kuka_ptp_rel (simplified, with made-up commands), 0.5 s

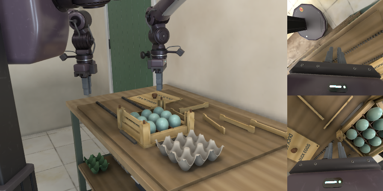R joints 101 60 -119 98 -69 3 39, 459 -332 144, 0 0 -100, -100 3 0, 16. L joints 95 2 -112 93 -69 4 89, 395 -42 137, 0 0 -100, 100 -4 0, 13. Torso joints 850. Base. Camera -599 -469 416, 94 18 -28, 18 -98 -3

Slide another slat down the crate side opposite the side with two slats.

R: PTP_REL {A1 -9.86, A2 9.66, A3 0.51, A4 -7.07, A5 7.52, A6 -2.58, A7 25.77}
L: PTP_REL {A1 -0.03, A2 0.07, A3 -0.05, A4 -0.07, A5 0.07, A6 0.02, A7 -0.13}
